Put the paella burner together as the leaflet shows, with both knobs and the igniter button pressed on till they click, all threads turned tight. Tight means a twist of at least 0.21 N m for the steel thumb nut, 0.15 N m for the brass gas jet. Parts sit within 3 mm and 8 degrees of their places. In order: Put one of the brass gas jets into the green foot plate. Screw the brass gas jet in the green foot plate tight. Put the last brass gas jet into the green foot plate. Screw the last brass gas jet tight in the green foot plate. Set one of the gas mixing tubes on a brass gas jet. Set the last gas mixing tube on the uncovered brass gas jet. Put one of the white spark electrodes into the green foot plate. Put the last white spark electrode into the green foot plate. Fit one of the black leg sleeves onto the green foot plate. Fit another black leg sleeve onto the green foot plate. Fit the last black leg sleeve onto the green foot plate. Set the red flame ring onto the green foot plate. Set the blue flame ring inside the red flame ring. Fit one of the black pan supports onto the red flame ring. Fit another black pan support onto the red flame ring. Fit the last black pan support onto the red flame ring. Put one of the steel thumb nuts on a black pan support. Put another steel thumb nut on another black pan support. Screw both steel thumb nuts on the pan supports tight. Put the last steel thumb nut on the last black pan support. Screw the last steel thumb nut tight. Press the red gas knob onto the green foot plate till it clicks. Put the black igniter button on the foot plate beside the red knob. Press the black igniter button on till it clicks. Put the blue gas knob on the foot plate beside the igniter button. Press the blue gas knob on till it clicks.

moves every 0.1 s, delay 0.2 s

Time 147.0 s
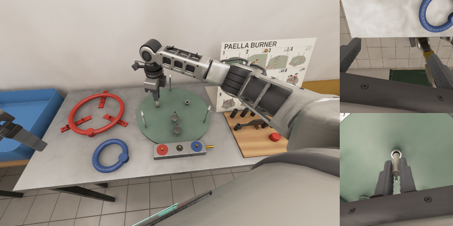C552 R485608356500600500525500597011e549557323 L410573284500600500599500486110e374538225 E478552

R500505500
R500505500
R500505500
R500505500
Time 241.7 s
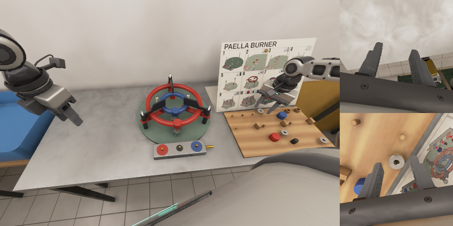C552 R607615346500600499428500570045e619528283 L426581306500600501594500467045e383539249 E478552

R500513501
R500512500
R500507500
R500503500
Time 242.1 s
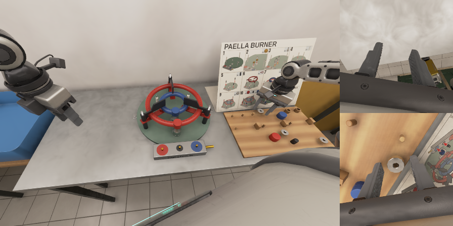C552 R607619346500600499428500570045e619530284 L426581306500600501594500467045e383539249 E478552

hold
hold
R500500500500500500477
hold
hold
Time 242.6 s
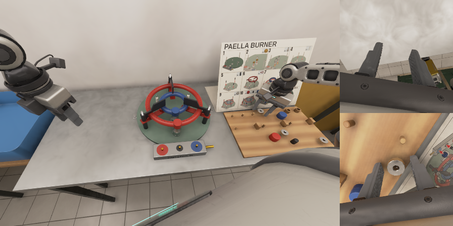C552 R607620346500600499428500570033e619530284 L426581306500600501594500467045e383539249 E478552

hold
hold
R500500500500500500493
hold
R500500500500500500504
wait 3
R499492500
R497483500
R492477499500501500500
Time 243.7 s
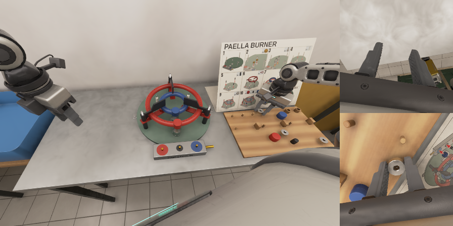C552 R607620346500600499428500570027e619530284 L426581306500600501594500467045e383539249 E478552

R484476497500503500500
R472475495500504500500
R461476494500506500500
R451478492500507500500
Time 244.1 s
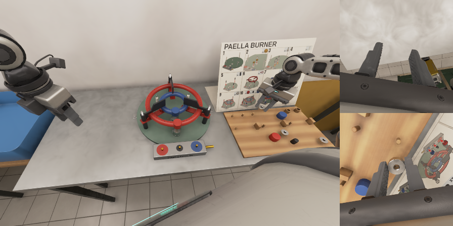C552 R602610345500600500431500572028e620527281 L426581306500600501594500467045e383539249 E478552

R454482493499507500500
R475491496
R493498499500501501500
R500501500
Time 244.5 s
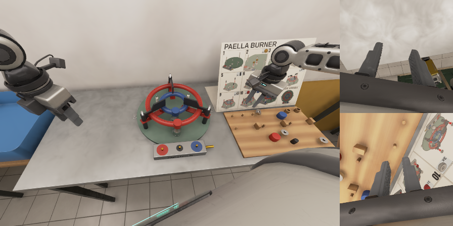C552 R583601342501600500438501578021e619528283 L426581306500600501594500467045e383539249 E478552

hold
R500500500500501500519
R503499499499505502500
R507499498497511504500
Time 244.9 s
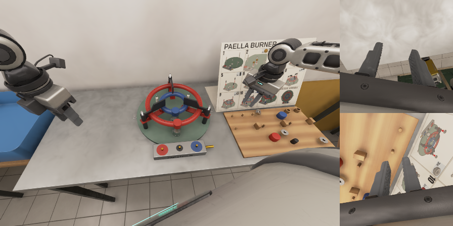C552 R583601342500600500438500578021e619528283 L426581306500600501594500467045e383539249 E478552

R511501498495519507500
R514503498495525510500
R517503498495529513500
R519504498496532514500
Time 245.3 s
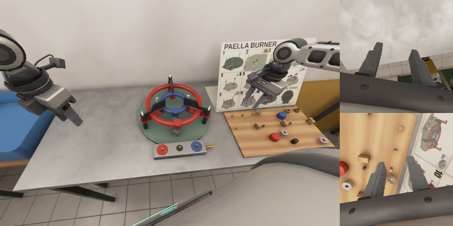C552 R587601342489599495461500592040e620526280 L426581306500600501594500467045e383539249 E478552

R519505499498534515500
R519505500500534515500
R520506501502533515500
R520508502504533515500
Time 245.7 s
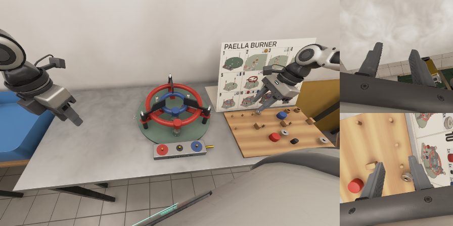C552 R595603341466594504511500599040e622521274 L426581306500600501594500467045e383539249 E478552

R520510503506532514500
R520513503506530512500
R515516502505522508500
R509516501503513504500e502509495
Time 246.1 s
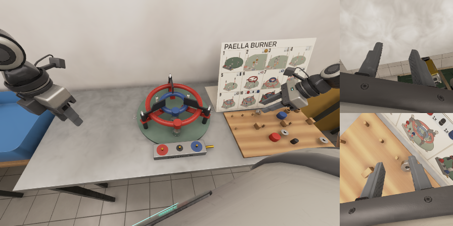C552 R603607342455585527552500585040e623519267 L426581306500600501594500467045e383539249 E478552

R504510501e502510496
R501503500501501501500e501505498
Re500500500
R499500500
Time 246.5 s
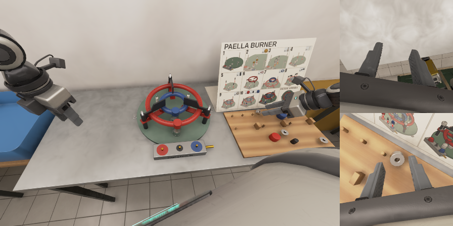C552 R607613343456581538566500575040e624523266 L426582306500600501594500467045e383539249 E478552

hold
hold
R500501500
R498506501500497500500
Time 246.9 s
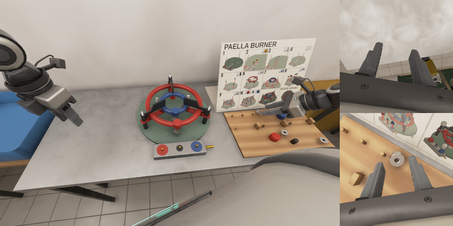C552 R607613342456581539566500575040e624522266 L426581306500600501594500467045e383539249 E478552

R497512503500494500500e500513509
R496513505500495500500
R495511505
R495508502
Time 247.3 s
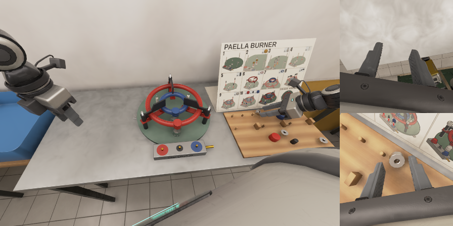C552 R606617344453581536561500579040e623526269 L426582306500600501594500467045e383539249 E478552

R497505502
hold
hold
R500500500500500500481
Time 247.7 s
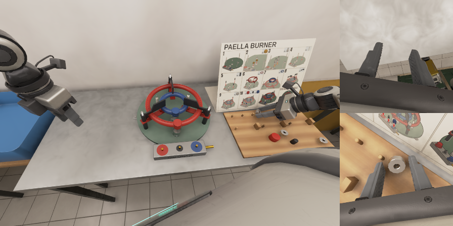C552 R604620345453581536561500579040e623527271 L426582306500600501594500467045e383539249 E478552

hold
hold
hold
hold
